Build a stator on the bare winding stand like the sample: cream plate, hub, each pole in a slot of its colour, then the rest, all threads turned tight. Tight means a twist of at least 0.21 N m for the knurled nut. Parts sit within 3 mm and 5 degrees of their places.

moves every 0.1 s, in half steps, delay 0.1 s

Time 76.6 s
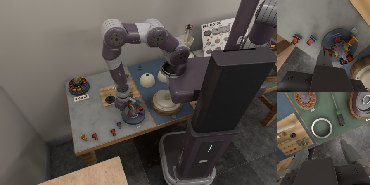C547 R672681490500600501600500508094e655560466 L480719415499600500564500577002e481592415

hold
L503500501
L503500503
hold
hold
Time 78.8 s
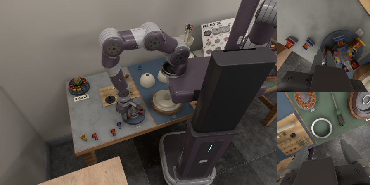C547 R672681490500600501600500508094e655560466 L480728416499600500564500577015e477601414

L503498501
L502480506
L500464515
L498468553500502500500
L494486594
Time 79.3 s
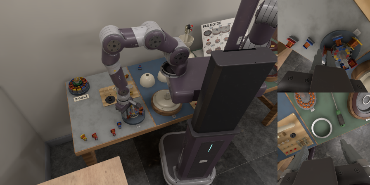C547 R672681490500600501600500508094e655560466 L480724417499600500564500577015e478597416

L491496620500502500500
L492498628500502500500
L492498630
L492500630503504501500
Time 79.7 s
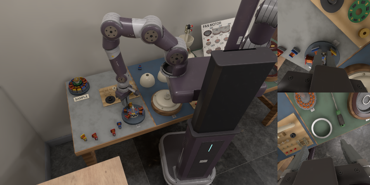C547 R672681490500600501600500508094e655560466 L479723440500600499565501576015e476596440

L492500628
L492498628
L490498629502502499500
L492500628500504500500
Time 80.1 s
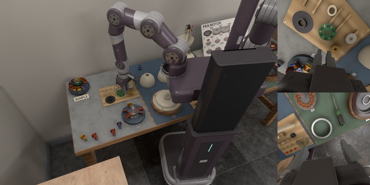C547 R672681490500600501600500508094e655560466 L477723467499600500566501575015e482596465

L490500629
L492500628503502501500
L492502624503502501500
L493504613
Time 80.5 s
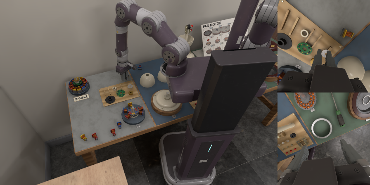C547 R672681490500600501600500508094e655560466 L475723494499600500568501574015e490598482

L495516577502502499500
L498526540
L498520515
hold
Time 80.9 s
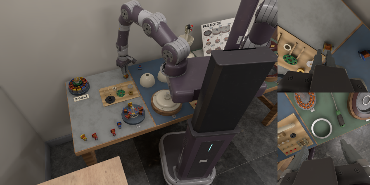C547 R672681491500600500600500508094e655560466 L474726511500600500569501573015e494605490

hold
hold
hold
hold
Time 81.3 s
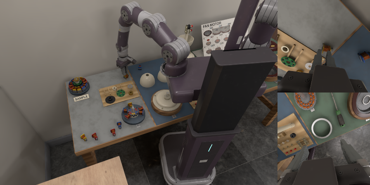C547 R672681490500600500600500508094e655560466 L474727512499600500569500573015e494606490

hold
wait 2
L499510496500504500500
L497524497500506500500
L497528497
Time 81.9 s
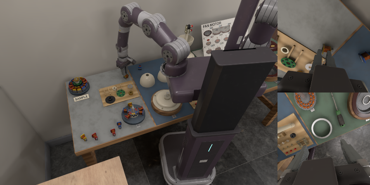C547 R672681490500600500600500508094e655560466 L474729512499600500570500571015e493607490

L499524498
L501514497
L502504499503502501485
hold
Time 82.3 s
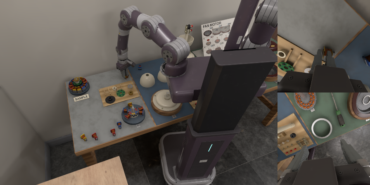C547 R672681490500600500600500508094e655560466 L473733512499600500571500571015e492612491

L501502497500500500500
hold
L501500497
L501480497
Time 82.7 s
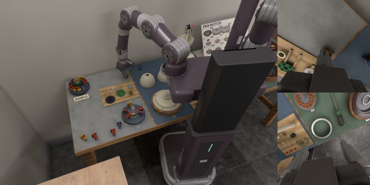C547 R672681490500600500600500508094e655560466 L473733512499600501571500570002e492611491

L501456497
L499422498
L502402493
L506402467500494500500
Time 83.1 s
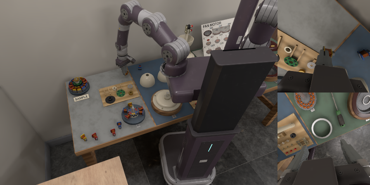C547 R672681490500600500600500508094e655560466 L473722512499600501571500570002e494604489

L511420434499488498500
L515452401499482498500
L519482379497478499500
L522496368497476499500e475474439
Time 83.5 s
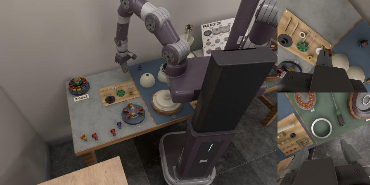C547 R672681490500600500600500508094e655560466 L475708496499600502564499577002e496587480

L521498366497476499500e469478434
Re499502498 L522498368498476501500e469484426
Re495504491 L522500368498476501500e466490418
L522500368500476500500e468494405
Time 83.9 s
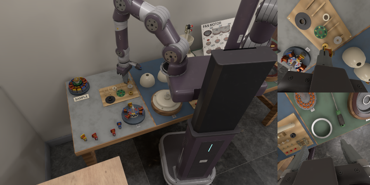C547 R672681490500600500600500508094e656560467 L479708469499600501550500587002e490582466

L520498368500476500500e471496394
L522498368497478499500
L522498369497478499500
L523500371498476501500
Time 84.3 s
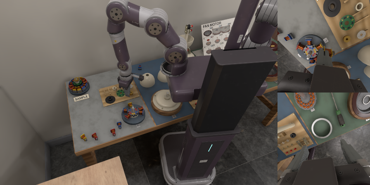C547 R672681490500600500600500508094e655560466 L483708441499600501535499594002e484581444

L521504374498476501500
L519522392497480499500
L513540414497484499500
L507548450498490501500
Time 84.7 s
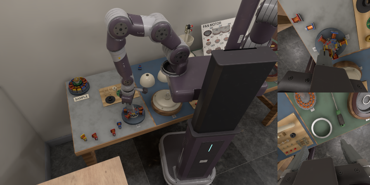C547 R672681490500600501600500508094e655560466 L487712417499600501520499598002e485583418

L504544478
L503528495498498501500
hold
hold
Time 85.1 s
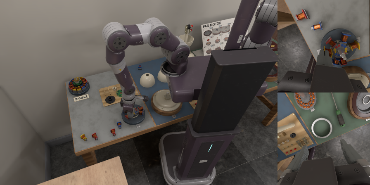C547 R672681490500600501600500508094e655560466 L488719412499600500517500599002e483592409

hold
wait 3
L501498502
hold
hold
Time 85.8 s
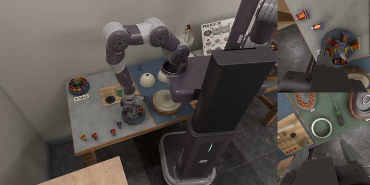C547 R672681490500600501600500508094e655560466 L488719412499600500517500599002e483592409

hold
L503514501
L503528501
L503530501
L503524501
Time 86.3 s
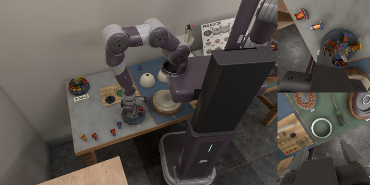C547 R672681490500600501600500508094e655560466 L488722412499600500517500599002e482596409

L503514501
hold
hold
hold
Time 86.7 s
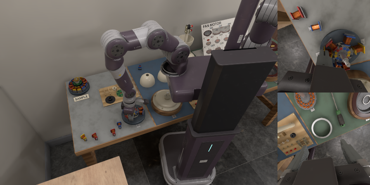C547 R672681490500600501600500508094e655560466 L488726412499600500517500599002e480599408

L500506500
L500514500
L501512502
L501506502500502500513
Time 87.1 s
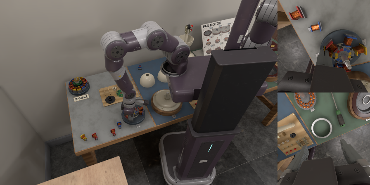C547 R672681490500600501600500508094e655560466 L488728412499600500517500599002e480601408

hold
hold
hold
L501496502
L503476501
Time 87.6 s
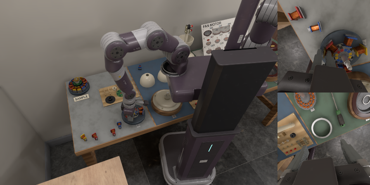C547 R672681490500600501600500508094e655560466 L488728412499600500518500598015e480602408

L502452506
L504436532500498500500
L508436567
L514460605499496498500
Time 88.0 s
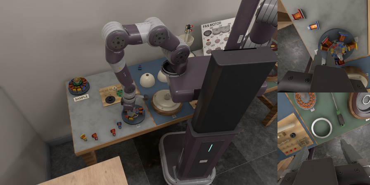C547 R672681490500600501600500508094e655560466 L488718416499600500517500599015e482593412

L515486629500494500500
L517498641500494500500
L517498643502496499500
L517498643502496499500
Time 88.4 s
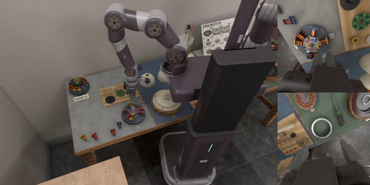C547 R672681490500600501600500508094e655560466 L491715443499600499513501599015e481589441

L517500641502496499500
L517500641504496499500
L517498641504494501500
L515498642
